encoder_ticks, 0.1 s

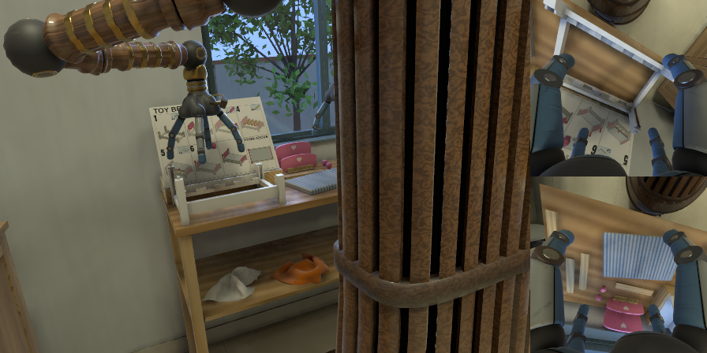R joints 62 57 -84 128 65 -113 1, 531 -243 942, 0 -1 -100, 53 85 0, 195, tips 0 -110 179, 109 0 179, 0 109 179, -109 0 179. L joints 65 81 -98 128 78 -89 45, 526 270 946, 0 -1 -100, -95 32 -1, 195, tips 0 109 179, 109 0 179, 0 -109 179, -109 0 179. Torso joints 339. Base. Camera -561 496 1144, 90 -34 -26, -38 -92 -8
2749,2701,1087,3501,2790,758,2064,195,0,-110,179,109,0,179,0,109,179,-109,0,179,2790,2970,937,3509,2937,1035,2564,195,0,109,179,109,0,179,0,-109,179,-109,0,179,339,0,0,2048

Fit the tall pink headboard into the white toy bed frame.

2758,2721,1074,3500,2803,778,2073,195,0,-110,179,109,0,179,0,109,179,-109,0,179,2763,2968,939,3510,2937,1033,2570,177,0,97,179,97,0,179,0,-97,179,-97,0,179,340,0,0,2048
